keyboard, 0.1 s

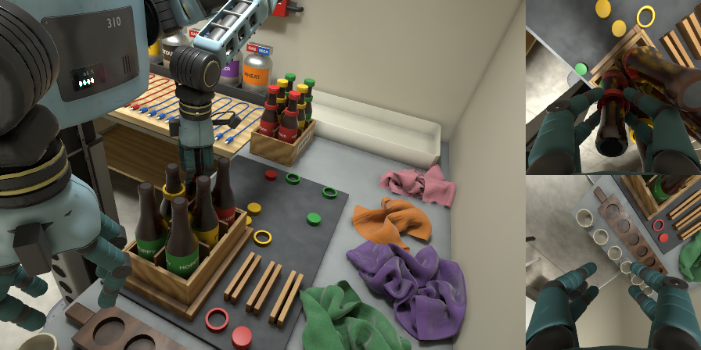R -156 298 189, 0 100 0, 90 0 43, 43, tips 19 -29 131, 19 30 131, -19 30 131, -19 -29 131. L -100 414 564, -2 100 1, 36 2 -93, 24, tips 19 20 131, 19 -20 131, -19 -21 131, -19 20 131. Base. Camera 608, 6 59 81, 99 -11 0

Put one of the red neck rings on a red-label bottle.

R> x1 L> z2 thumb 0 3 0 index 0 -4 1 middle 0 -4 1 ring 0 4 1
